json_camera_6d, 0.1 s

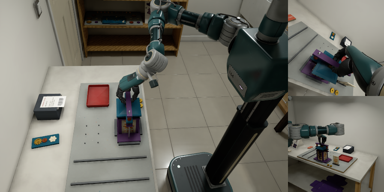R -68 17 952, -5 70 71, -99 3 -11, 17, tips 15 31 124, 23 64 125, 6 64 125, -10 40 62, -21 39 56. Base. Camera 916, 6 -70 -71
{"arm": {"position": [-0.068, 0.017, 0.952], "rotation": [0.101, 0.710, -0.697, -0.993, 0.035, -0.109], "gripper": 0.017, "thumb": [0.015, 0.031, 0.124], "index": [0.023, 0.064, 0.125], "middle": [0.006, 0.064, 0.125], "ring": [-0.010, 0.040, 0.062], "little": [-0.021, 0.039, 0.056]}, "base": [0.000, 0.000, 0.000]}

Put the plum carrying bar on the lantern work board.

{"arm": {"position": [-0.068, 0.013, 0.949], "rotation": [0.101, 0.710, -0.697, -0.994, 0.034, -0.109], "gripper": 0.003, "thumb": [0.016, 0.045, 0.120], "index": [0.022, 0.057, 0.123], "middle": [0.006, 0.055, 0.122], "ring": [-0.010, 0.040, 0.060], "little": [-0.020, 0.040, 0.054]}, "base": [0.000, 0.000, 0.000]}
